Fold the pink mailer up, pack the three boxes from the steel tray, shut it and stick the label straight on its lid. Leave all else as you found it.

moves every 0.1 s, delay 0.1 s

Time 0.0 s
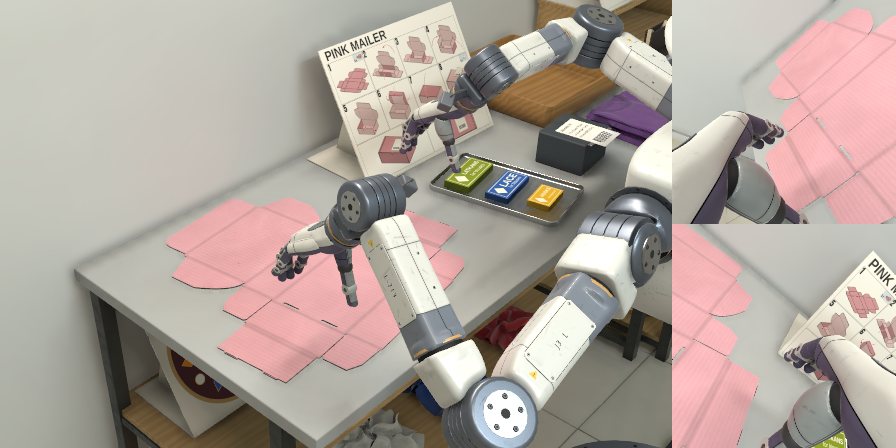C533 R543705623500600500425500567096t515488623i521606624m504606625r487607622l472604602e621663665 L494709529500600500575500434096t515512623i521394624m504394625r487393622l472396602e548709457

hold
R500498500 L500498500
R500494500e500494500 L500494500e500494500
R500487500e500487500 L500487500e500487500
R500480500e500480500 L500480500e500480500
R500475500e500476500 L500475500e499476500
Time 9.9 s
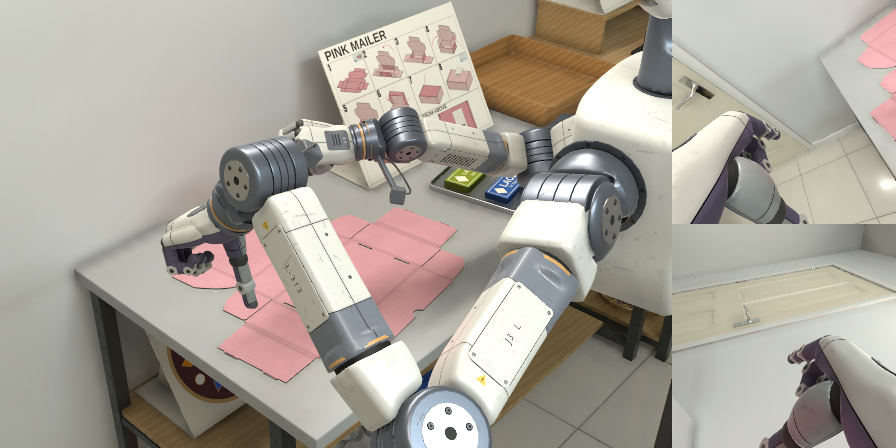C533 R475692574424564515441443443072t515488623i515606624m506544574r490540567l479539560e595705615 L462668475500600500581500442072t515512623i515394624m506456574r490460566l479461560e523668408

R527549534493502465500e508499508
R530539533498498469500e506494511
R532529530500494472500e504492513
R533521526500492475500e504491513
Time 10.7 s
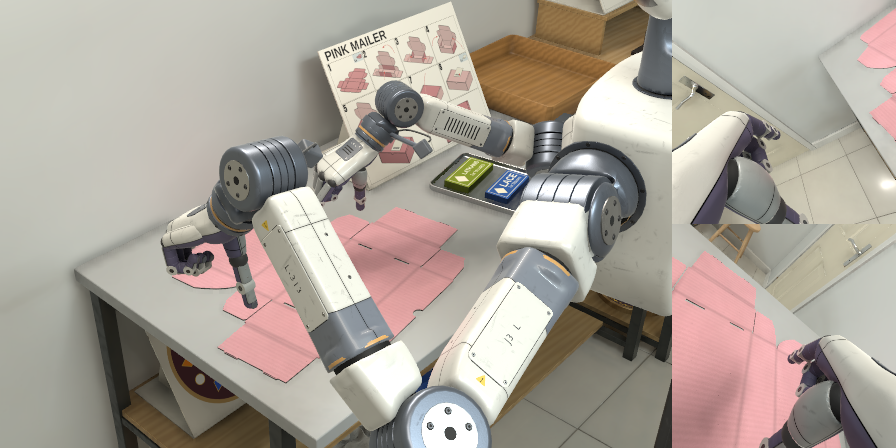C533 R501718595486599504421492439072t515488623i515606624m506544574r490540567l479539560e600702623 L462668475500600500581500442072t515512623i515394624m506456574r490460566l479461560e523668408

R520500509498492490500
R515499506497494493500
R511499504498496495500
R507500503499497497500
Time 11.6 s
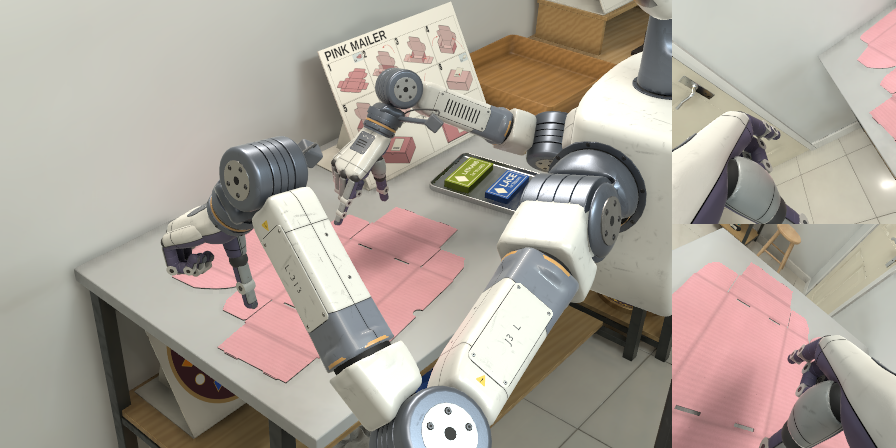C533 R510718598500600500429500430072t515488623i515606624m506544574r490540567l479539560e600700626 L462668475500600500581500442072t515512623i515394624m506456574r490460566l479461560e523668408

Le496509506
Le494513509
Le493514511
Le493515512
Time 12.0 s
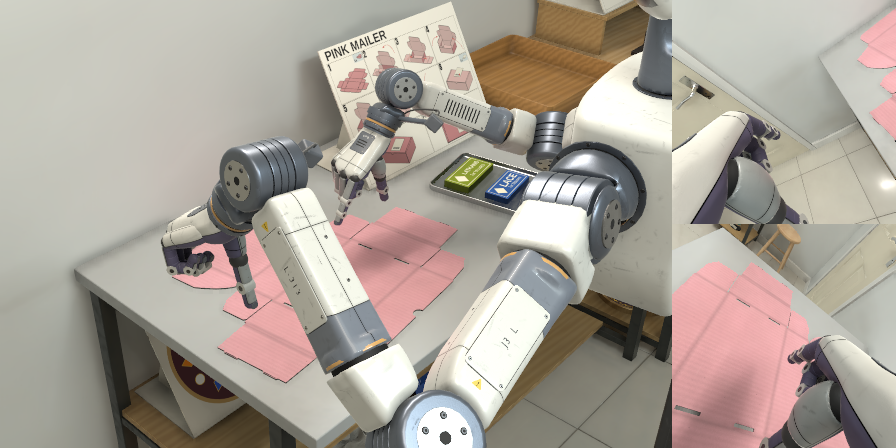C533 R510718598500600500429500430072t515488623i515606624m506544574r490540567l479539560e600699626 L462668475500600500582500442072t515512623i515394624m506456574r490460566l479461560e521673411

Rt500509502i500491502 L502503508t500491502i500509502e493512511
R500500500500501499500t500512502i500489502 L506511527500501501500t500488502i500511502
Rt500507501 L510518544501501501500t500487501i500513500
Rt500503500i500496500 L512521553501501501500t500491497i500511493
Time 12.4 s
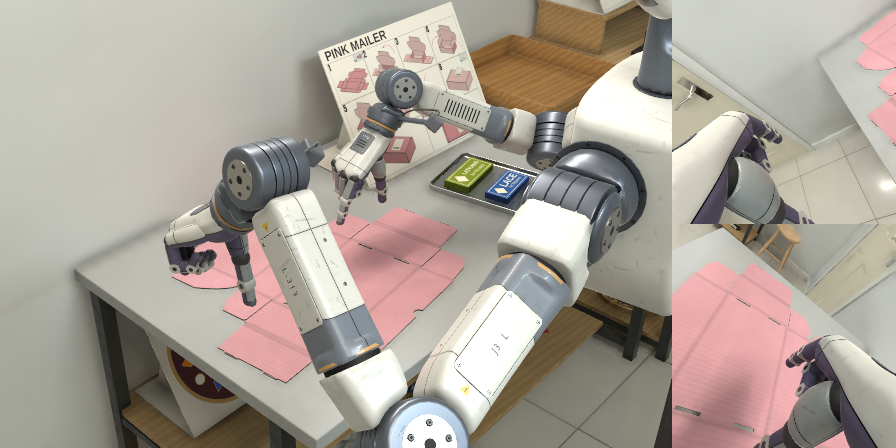C533 R510718598500600500428500431057t515497625i515596626m506544574r490540567l479539560e600699625 L463671481499600500581501442057t515502625i515405626m506456574r490460566l479461560e518675414

Rt500502500 L513521555502501501500t500491492i500511488e487481503
Rt500505501i500494501m500500499r500501499 L512520552t500489485i501511484e483482507
Rt500502500i499500500m499500500 L512520550502501502500t501490485i500503492e480494516
Rt500510501i500490501m500500499r500500498l500500499 L512520550502501502500t500496491i500503494e477512529
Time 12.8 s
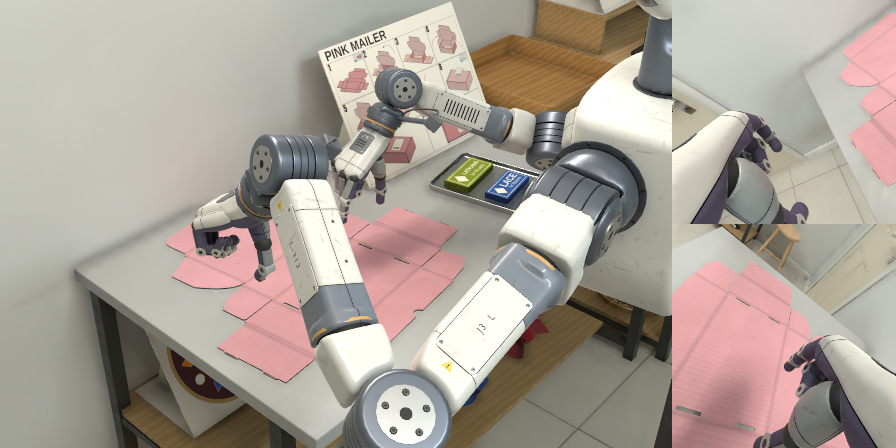C533 R510718598501600500428501431051t515501625i515591626m506544574r490540566l479539560e600699625 L467679501498600501581502441034t516487613i516421611m506456574r490460566l479461560e512668417

Rt500522500i501478499m500500497r500500497l501500497 L514521553t500498498i500502499
Rt501530498i502469497r500500497 L516521552502501501500t500492499i501509497m500500498r500500498l500500498
Rt500489499i500513499m500500502r500500502l500500501 L519521550502502502500t500496499i500503499m500500499r500500499l500500499
Rm500500502r500500502l500500502 L522521546t500501499i500498500m500500501r500500501
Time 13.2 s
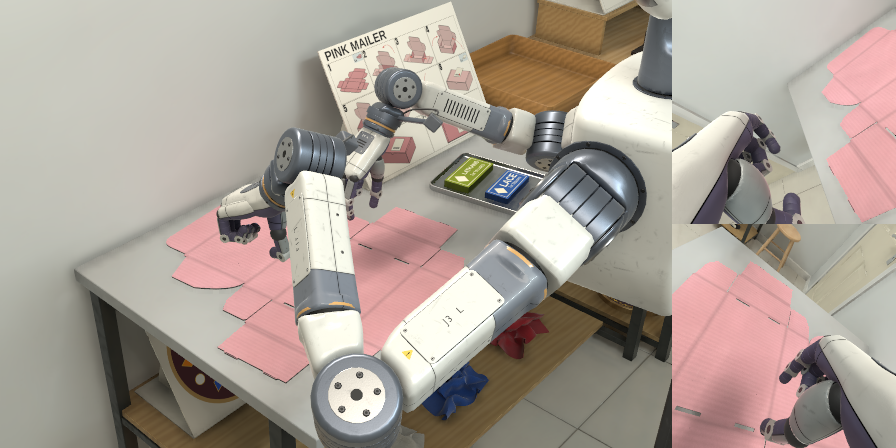C533 R510718598501600500428501431015t516525625i516566625m506544571r490540563l479539557e600699625 L473687521496600503580505440024t516481608i516427607m506456573r490460565l479461559e503680434

Rt499478499m500500502r500500502 L526521544501501502500r500500501l500500501
Rl500500501 L528521542501501502500
Rt500498499 L531521540i500499500
L534522537501501501500
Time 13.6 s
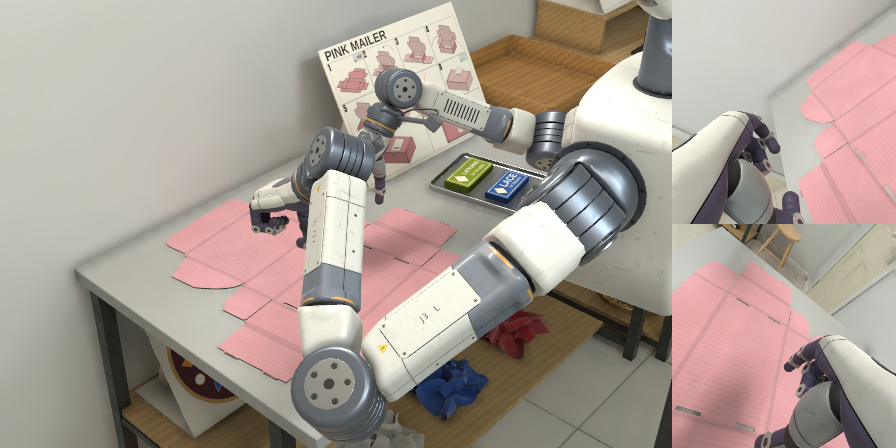C533 R510718598501600500428501431053t515500625i515593626m506544574r490540566l479539559e600699625 L483695539494600505578508438029t516483607i516423608m506456574r490460566l479461560e501690450

L537521535502501501500
L539521532502501501500
L542521531501501501500
L545521529501501502500
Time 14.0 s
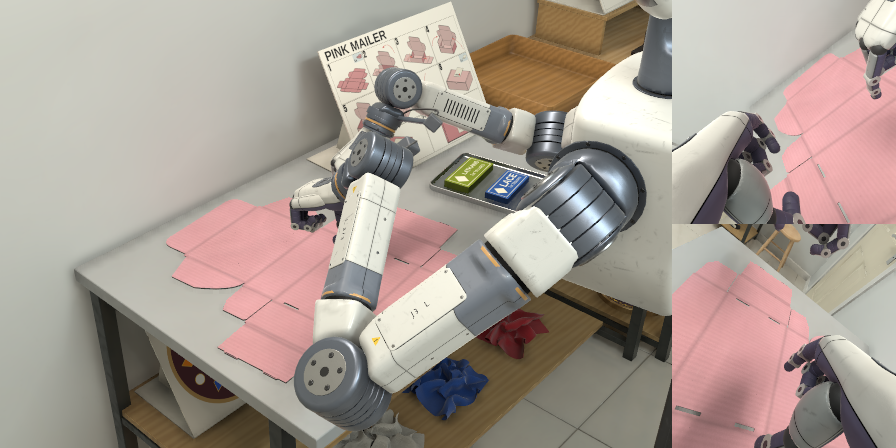C533 R510718598501600500428501431053t515500624i515593626m506544574r490540566l478539559e600699625 L497704553492599507578510438029t516484607i516423608m506456574r490460566l479461560e503700465

L547521527501501502500
L549521525501502501500
L549521525501502501500
L550522525501501501500e521518534
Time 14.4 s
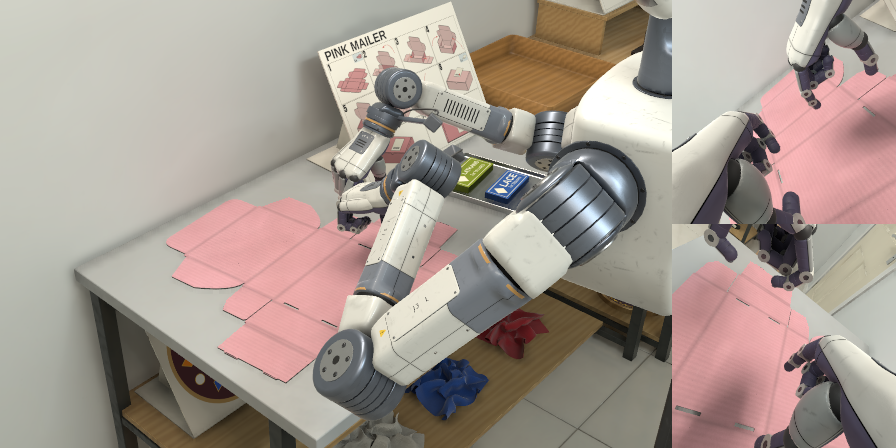C533 R510718598501600500428501431053t515500624i515593626m506544574r490540566l478539559e600699625 L515712563490599508576513436029t516484607i516423608m506456574r490460566l479461560e510708479

L549521525501501501500e522516534
L550521525501501501500e525515533
L545519523501501501500e525513529
L530512514
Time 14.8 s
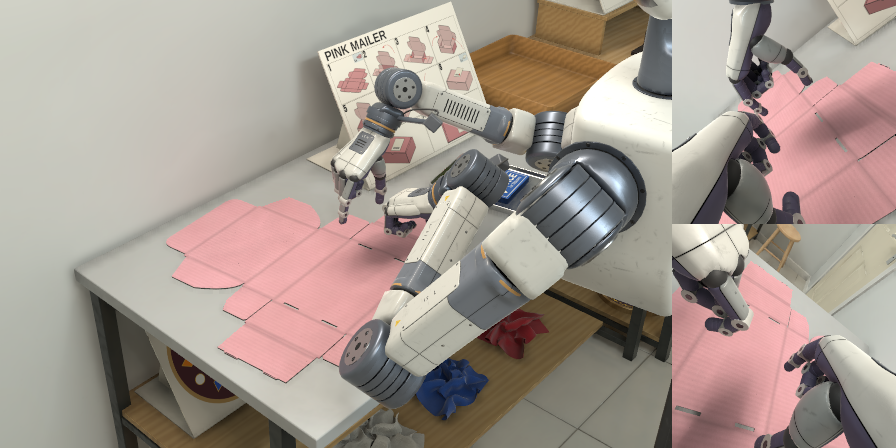C533 R510718598501600500428501431053t515500624i515593626m506544574r490540566l478539559e600699625 L535720573489599509575515436029t516484607i516423608m506456574r490460566l479461560e520714492

hold
hold
L499501500
hold
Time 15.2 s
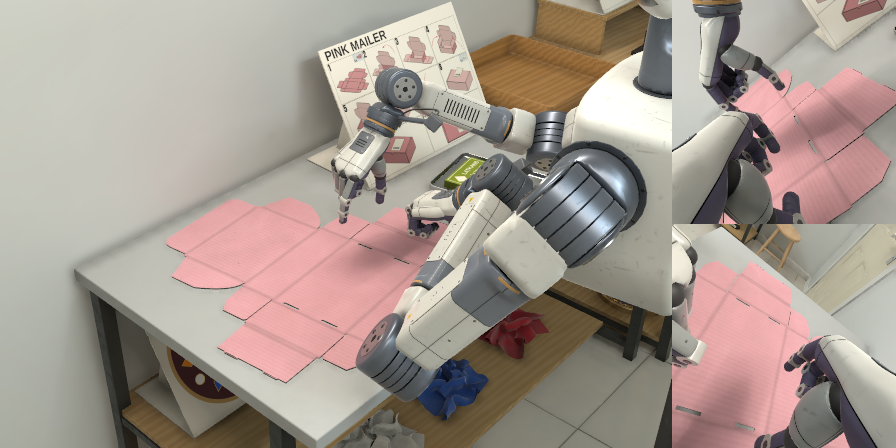C533 R510718598501600500428500431053t515500624i515593626m506544574r490540566l478539559e600699625 L540722576488599510575515436029t516484607i516423608m506456574r490460566l479461560e521715493

hold
R500510500 L501505499
R500526500 L503514498
R501539500 L505521496
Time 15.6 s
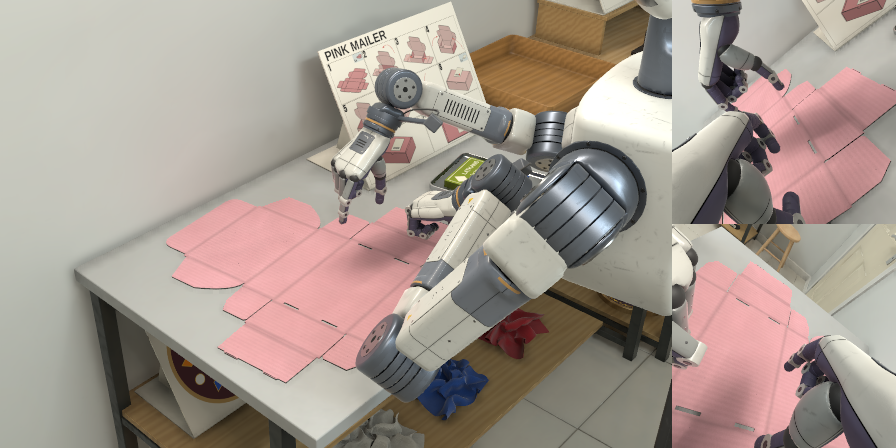C533 R510720598501600500428500431053t515500624i515593626m506544574r490540566l478539559e601701625 L540724576488599510575515435029t516484607i516423608m506456574r490460566l479461560e522716492

R501543500 L505524496
R500539501 L505523496
R500532500 L505524496
R500523500 L505523497e503503489
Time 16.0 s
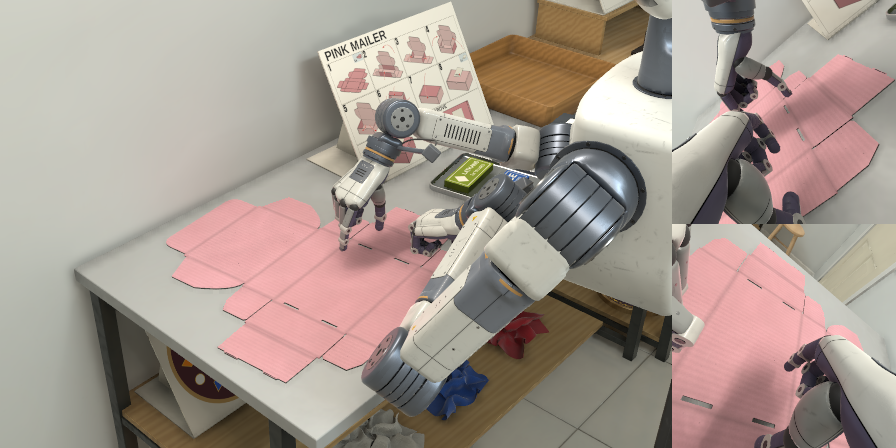C533 R511736598501600500428501431053t515500624i515593626m506544574r490540566l478539559e604705622 L542733574488599510575515435029t516484607i516423608m506456574r490460566l479461560e524718487

R500517500 L505523497e502503490
R500512500 L504517497
R500516500 L502510498
R500517501i499501499
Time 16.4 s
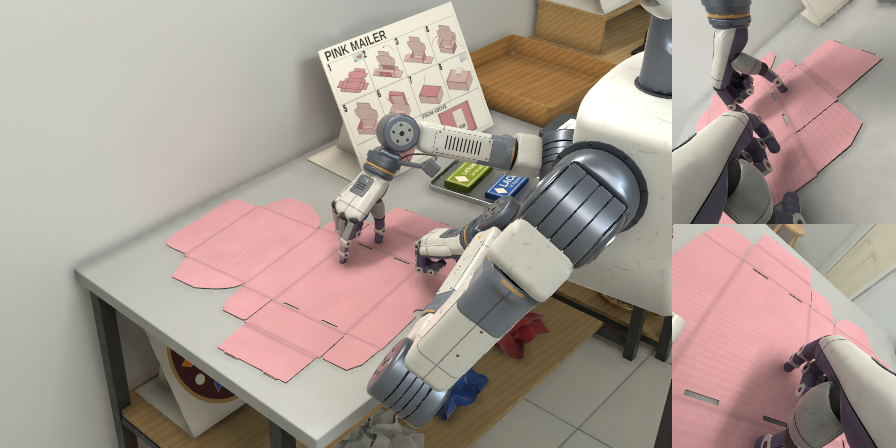C533 R510739598499600500428499431053t515500624i515592626m506544574r490540566l478539559e605706621 L544740573488599510575516435029t516484607i516423608m506456574r490460566l479461560e525719484

R501517501i499502499
Rt500502501
Rt500503501i499504500
Rt501504501
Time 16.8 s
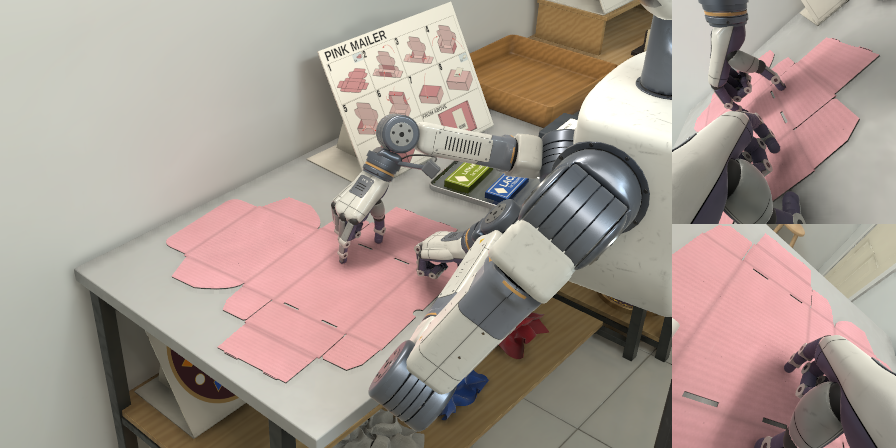C533 R510739598499600500428499431054t514499624i515591625m506544574r490540566l478539559e605706621 L544741573488599510575516435029t516484607i516423608m506456574r490460566l479461560e525719484

hold
Ri499505500
Rt501504501 L497501502
L496501503
Ri499506499
Ri500502500
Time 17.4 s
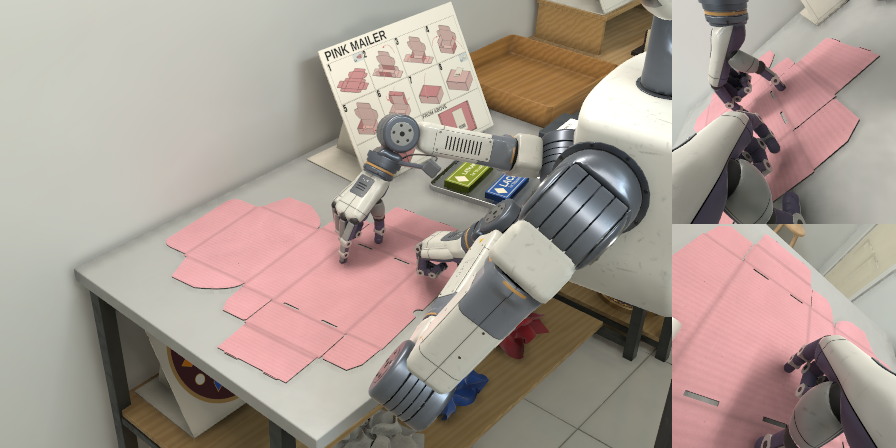C533 R510739598499600500428499430053t515499625i515592626m506544574r490540566l478539559e605706621 L544741573488599510575516435029t516484607i516423608m506456574r490460566l479461560e525719484

Rt501510501i501493501m500500498r500500498l501501499
Rt501518500i501485500m500500497r500500497l501500497
Rt501524500i501479500m500500497r500500497l501500497
R501520501t501523500i501480500m500500497r500500497 L498505502
R501523502t501521500i501483500m500500497r500500497l501500498 L498511503
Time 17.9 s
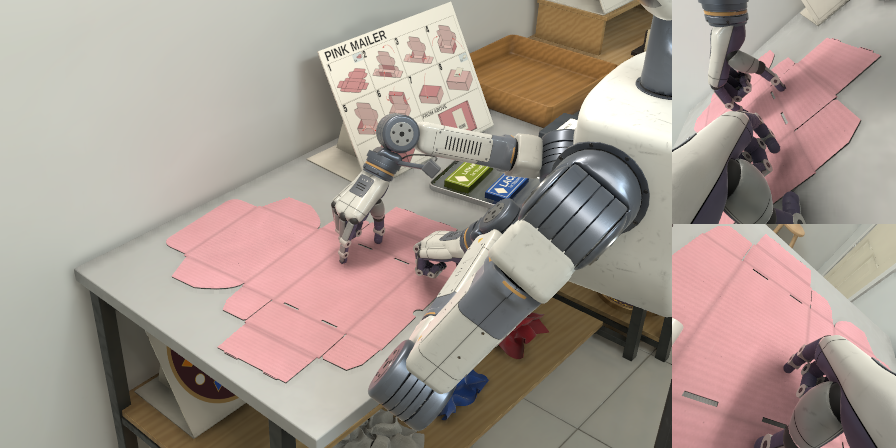C533 R510739598499600500428499431051t515501625i515590626m506544571r490540563l479539557e605706621 L544741573488599510575516435029t516484607i516423608m506456574r490460566l479461560e525719484

R502525503t501515500i501489500m500500497r500500497l501500498 L496512504
Rt501510500i500493500m500500497r500500497l500500498 L494507505
Rt501507500i500496500m500500497r500501497l500500498 L491503507
Rt501505501i500498500m500500497l500501498 L489503508
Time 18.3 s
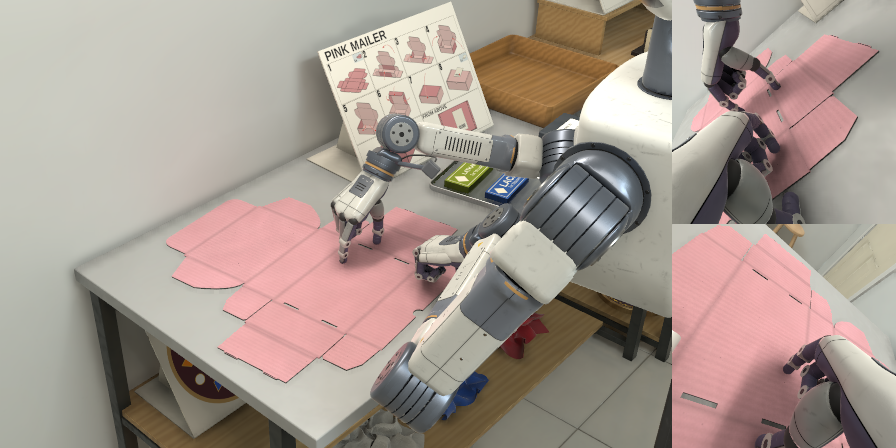C533 R510739598498600500428499431050t515501624i515589626m506544567r490540559l479539554e604706621 L543743574488599510575516435029t516484607i516423608m506456574r490460566l479461560e525719484

Rt501504501i500499500m500501499r499502500l500501499 L489503508
Rt501503501i500501500m500500501l500501501 L490503507
Rm500500503r500500502l500500502 L491503506t500499499
Rt501501500i500502500m500499504r500500503l500500503
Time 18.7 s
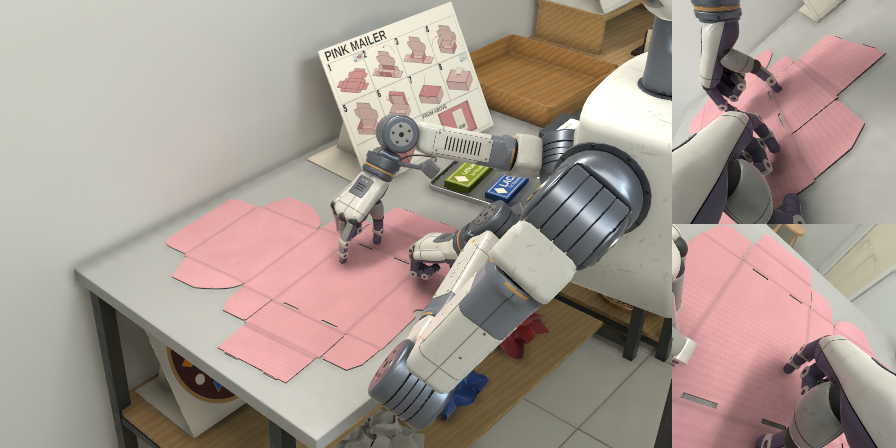C533 R510739598499600500428499431050t514501624i515590625m506544566r490542559l479540553e604706621 L541743576489599510575515435031t516486608i516423608m506456574r490460566l479461560e525719484

Rm500500504r500499503 L492501505t500497499
Rm500500503r500500503l501499502 L493498505t500496499
Rm500500502l501499502 L492494506t499495498
Rm500500502r500500502 L492490506
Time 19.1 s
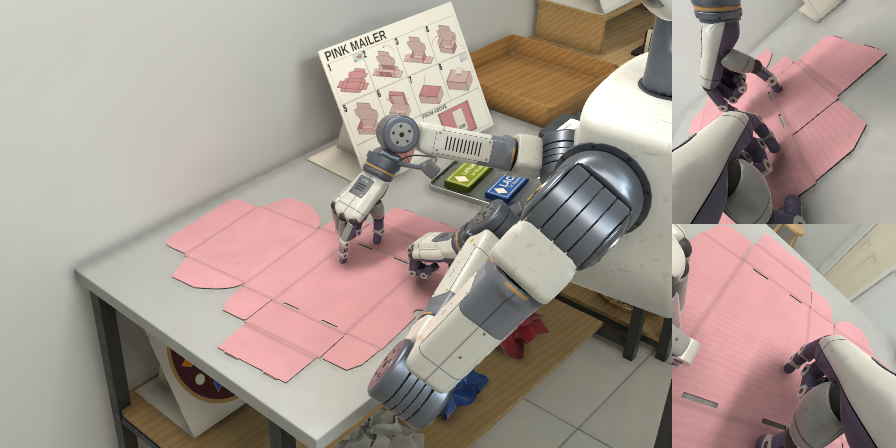C533 R510739598499600500428499431050t515501624i515590625m506544570r490541563l479539557e604706621 L541743576489599510575515435032t517486608i516423608m506456574r490460566l479461560e525719485

L491488507t499494497e493495507
Rt501500501 L489486508
Ri500503501l500500501 L487486510t499493496
Rm500500501r500500501 L484485511t498492495
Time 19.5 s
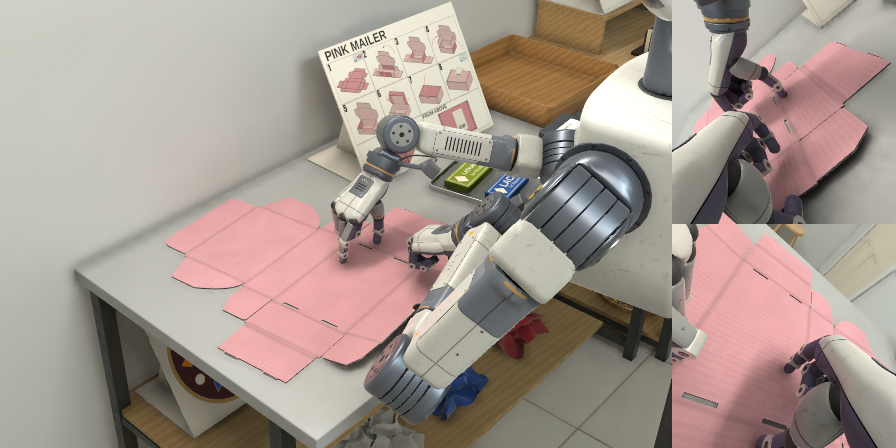C533 R510739598499600501428499431050t514501624i515590625m506544572r490541564l479539558e604706621 L540738576489599510575515435032t517487609i516423608m506456574r490460566l479461560e523717487

Ri500503500 L482486513
L485488511t499500499
L491487497t501504502
L495486479t501505502
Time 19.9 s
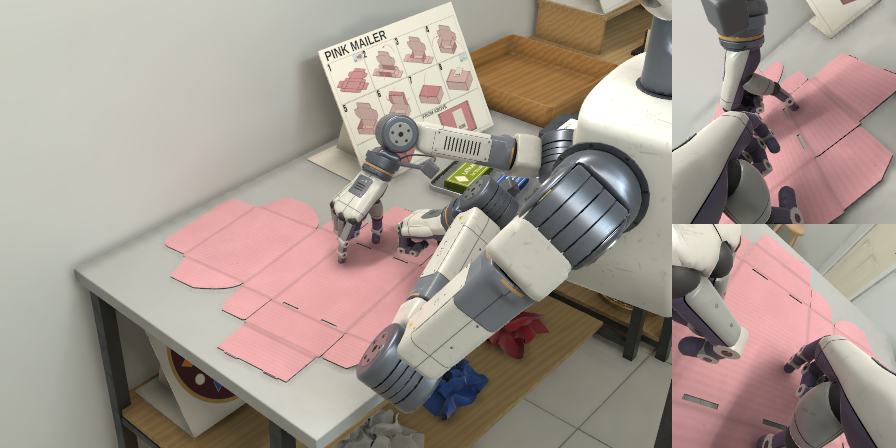C533 R510739598499600501428499431051t513501624i515591626m506544573r490541565l479539559e604706621 L535732580488599510575516436025t515479605i516423608m506456575r490460566l479461560e520715489

Rt502500500 L497494468
L495505468e493498467
L494513471e494497465
L494517472e495497463
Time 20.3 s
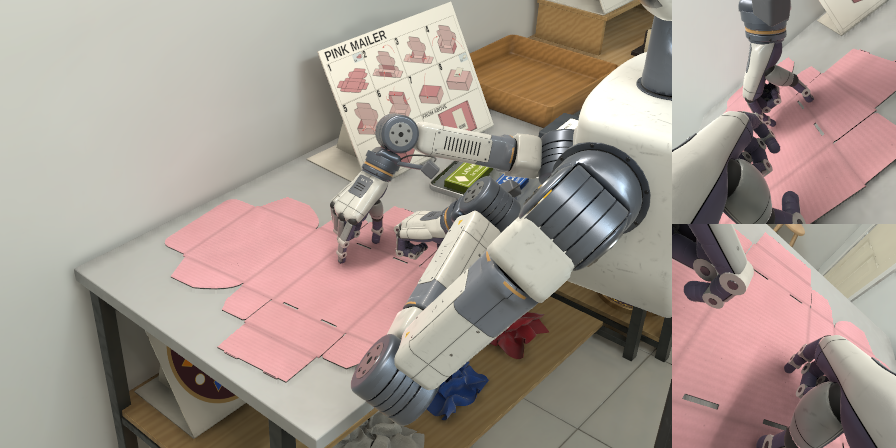C533 R510739598499600500428499431051t513501624i514591625m506544573r490541565l479539559e604706621 L535730567488599511575516435029t516483607i516423608m506456575r490460566l479461560e518715477

L492517474e496496463
L488519476
L486519478
L485520478
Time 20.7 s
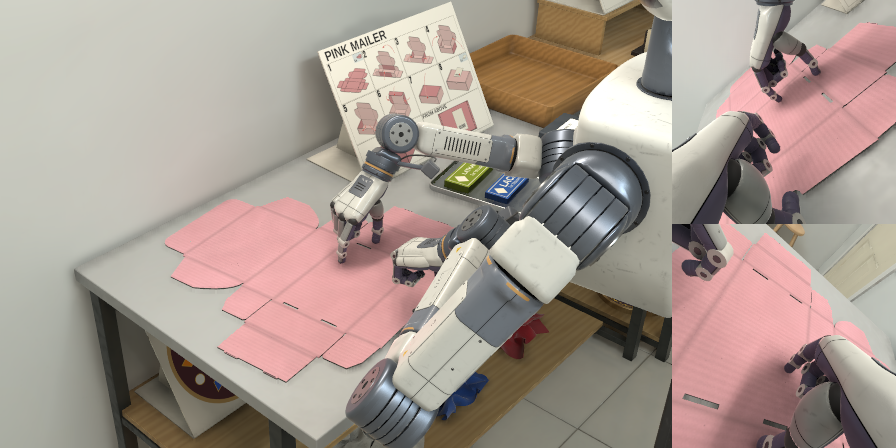C533 R510739598499600500428499431051t513501624i515591625m506544573r490541565l479539559e604706621 L532737557488599510575516435029t516483607i516423608m506456575r490460566l479461560e517712463

L477515485
L467509494
L466495504e484483493
L474483509e484487504
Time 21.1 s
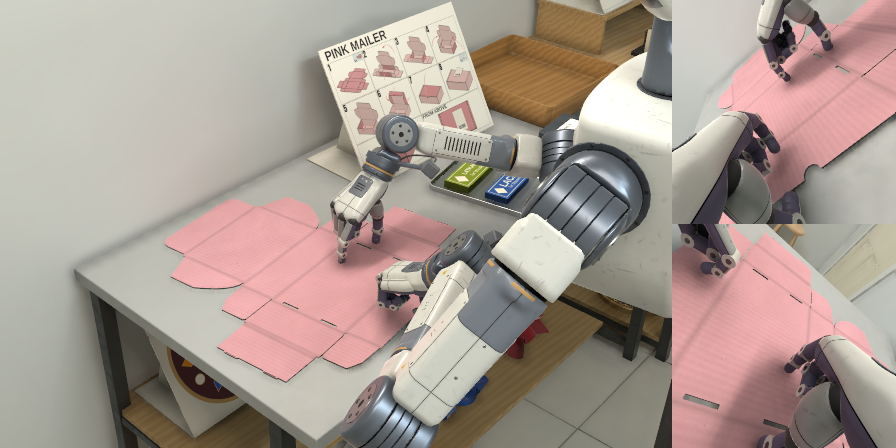C533 R510739598499600500428499431051t513501624i514591625m506544573r490541565l479539559e604706621 L523741551488599510575516435029t516483607i516423608m506456575r490460566l479461560e513707454

L478477514e485490512
L477478518e487492515
L473484521e487492516
L470491522
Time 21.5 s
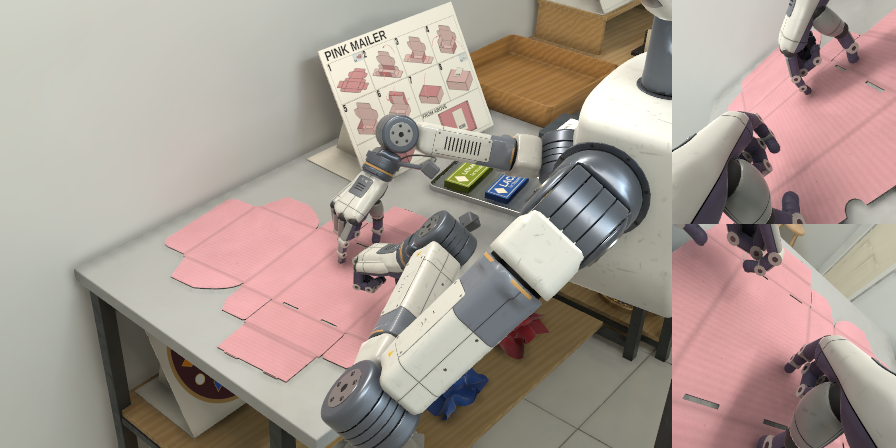C533 R510739598499600500428499431051t513501624i514591625m506544573r490541565l479539559e604706621 L514732556488599510575516435029t516483607i516423608m506456575r490460566l479461560e508703459

L470499522501500501500
L472503521503500504500
L477508517504500505500
L481510514504500504500
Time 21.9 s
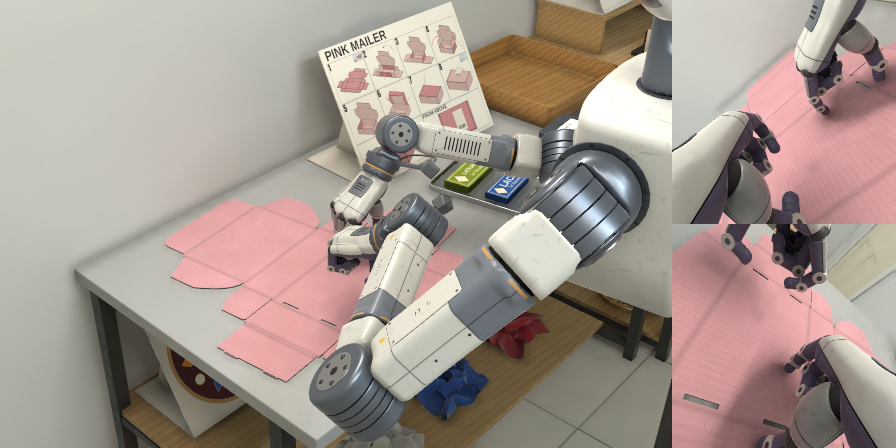C533 R510739598499600500428499431051t513501624i515591625m506544573r490541565l479539559e604706621 L504731563485598512574519436029t516483607i516423608m506456575r490460566l479461560e506702463

L487510510503500503500
L492507506
L501501499500500499500
L510494493498500497500
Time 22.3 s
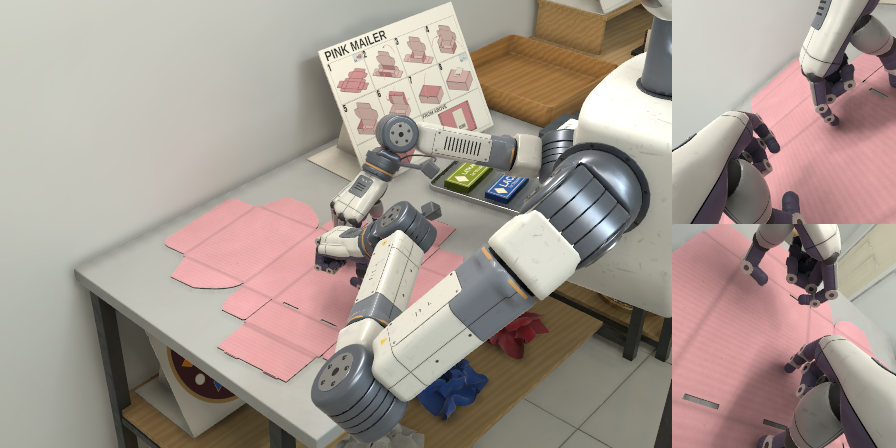C533 R510739598499600500428499431051t513501624i515591625m506544573r490541565l479539559e604706621 L500733566481597516573524436029t516483607i516423608m506456575r490460566l479461560e506703462

L517492488497500496500e498497497
L519494486496500496500
L518499487496500496500
L517502488
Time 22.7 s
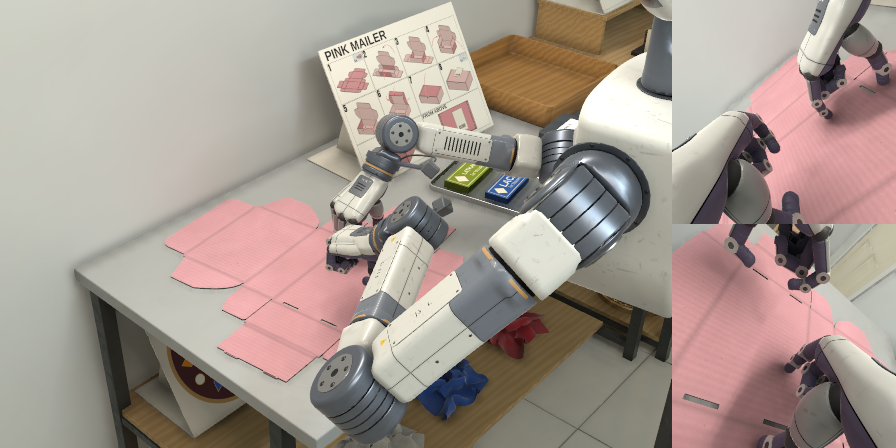C533 R510739598499600500428499431051t513501624i515591625m506544573r490541565l479539559e604706621 L507730561486598513574519436029t516483607i516423608m506456575r490460566l479461560e506702461

L514503491498500498500
L510502492
L503489492
L494472491499501499500e489486495
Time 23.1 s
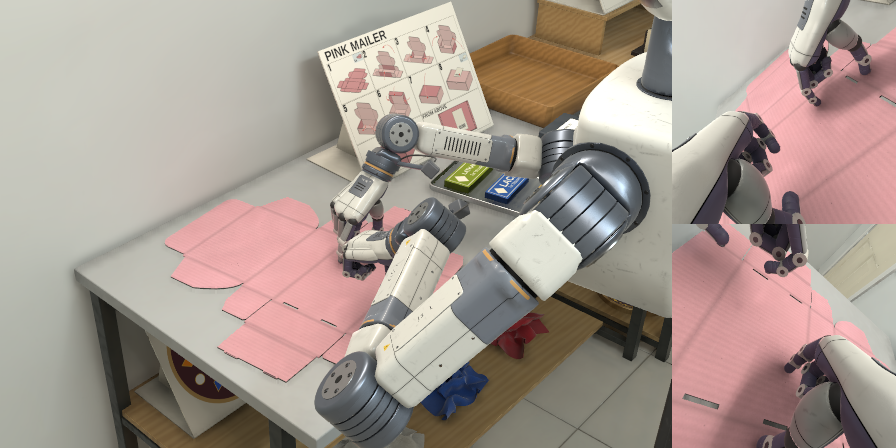C533 R510739598499600500428499431051t513501624i515591625m506544573r490541565l479539559e604706621 L514730556488599511575516436029t516483607i516423608m506456575r490460566l479461560e508703459

L487468489499506499500e484476485
L485479485499513499500e486470469
L486491482499518499500e491466456
L486495481500520499500e496463453
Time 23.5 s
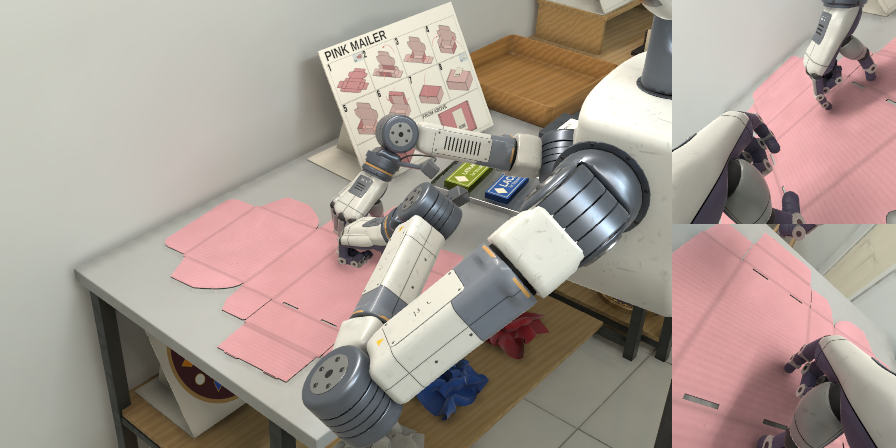C533 R510739598499600500428499431051t513501624i515591625m506544573r490541565l479539559e604706621 L510719551489599511567515428029t516483607i516423608m506456575r490460566l479461560e503692449

L486496482500520499500e498460454
L486497482500520499500
L486496482500519499500
L485496482499519499500
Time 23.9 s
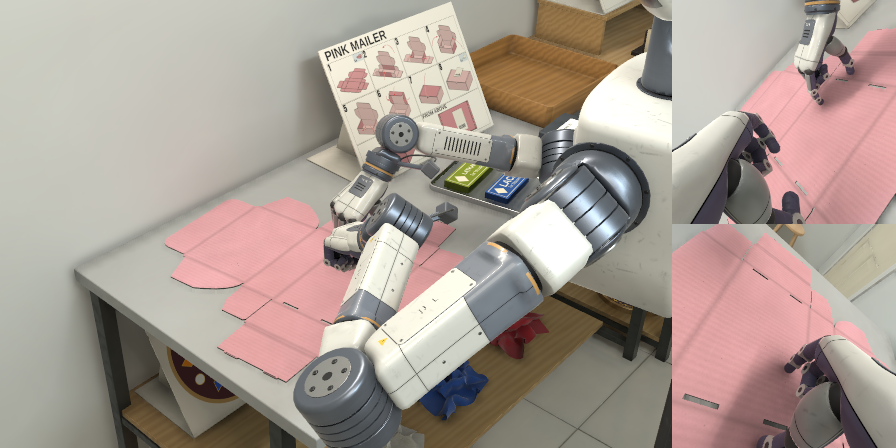C533 R510739598499600500428499431051t513501624i515591625m506544573r490541565l479539559e604706621 L506717543493599513545515412029t516483607i516423608m506456575r490460566l479461560e503677432

L485496482499520499500
L485497482500520499500
L486503482500519499500
L487512481500519499500
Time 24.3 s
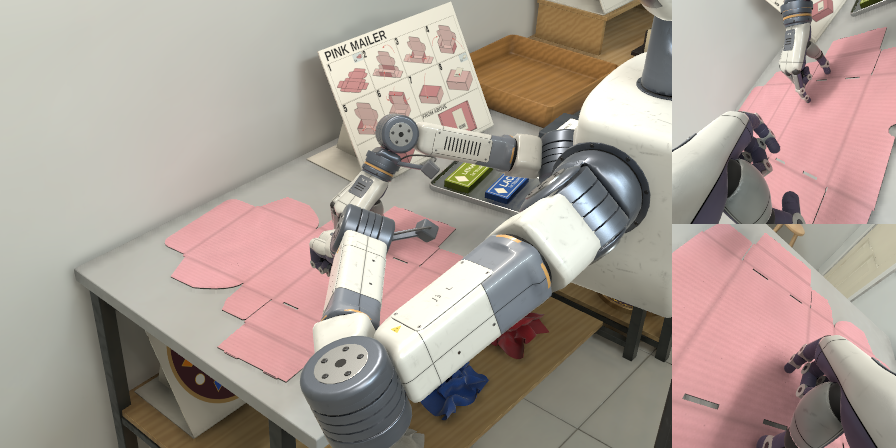C533 R510739598499600500428499431051t513501624i515591625m506544573r490541565l479539559e604706621 L502715535497599514521514403029t516483607i516423608m506456575r490460566l479461560e506664422

L488526480500519499500
L489539480500518500500
L491535486500513500500
L494520494
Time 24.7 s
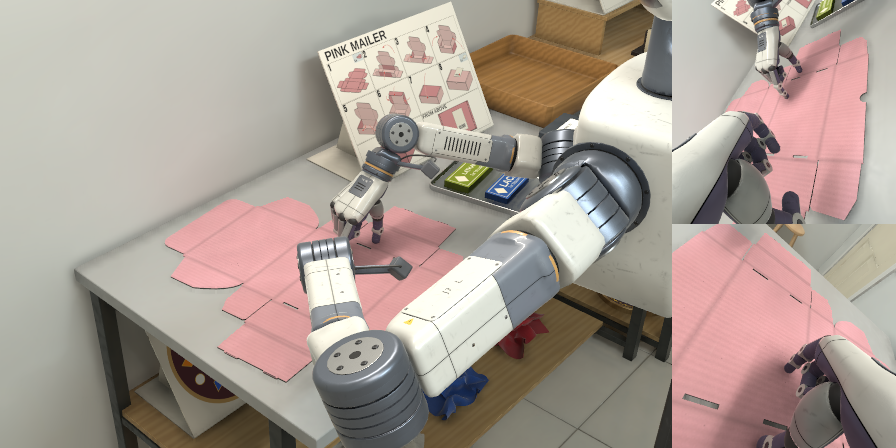C533 R510739598499600500428499431051t513501624i515591625m506544573r490541565l479539559e604706621 L498725526500599514497514401029t516483607i516423608m506456575r490460566l479461560e508661418

hold
hold
hold
hold
hold
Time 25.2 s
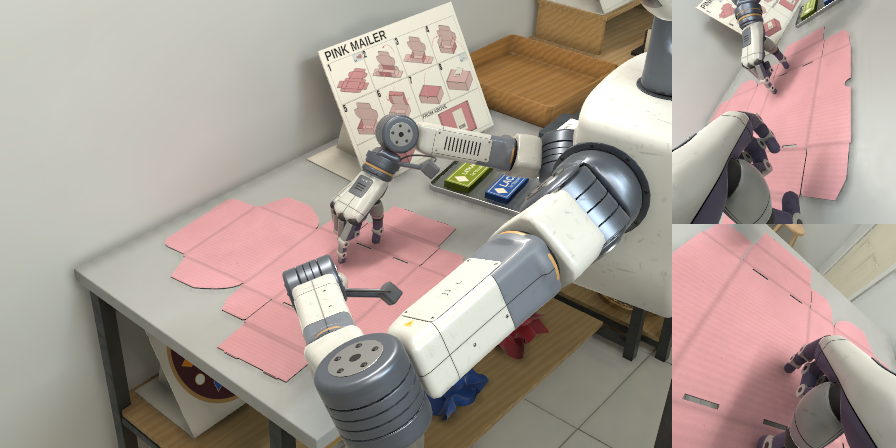C533 R510739598499600500428499431051t513501624i515591625m506544573r490541565l479539559e604706621 L498728525501599514494514401029t516483607i516423608m506456575r490460566l479461560e508661418

L497503503
hold
hold
hold
R503525502 L503489507499497499500
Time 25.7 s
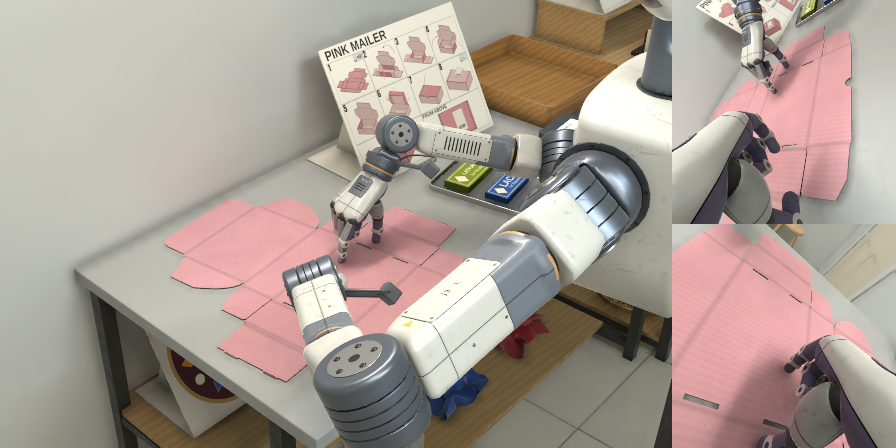C533 R510739598499600500428499431051t513501624i514591625m506544573r490541565l479539559e604706621 L498728525501599514494514401029t516483607i516423608m506456575r490460566l479461560e508661418

R503526502 L510478513499494499500
L519482523499488500500
L527497531500484500500
L531507538500481500500
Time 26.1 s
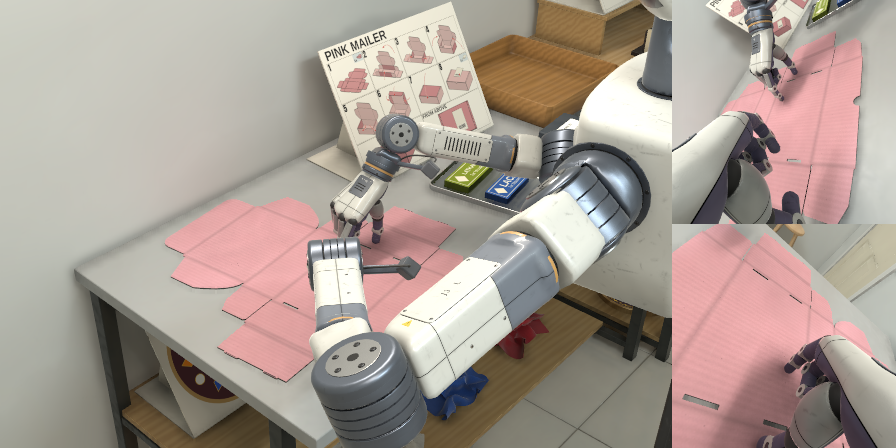C533 R510739598498600500428499431051t513501624i514591625m506544573r490541565l479539559e604706621 L505722532499599513507513401029t516483607i516423608m506456575r490460566l479461560e506665422

L533508540501479500500
L533508541501478500500
L533508541501478500500
L534508541500478500500e510567568
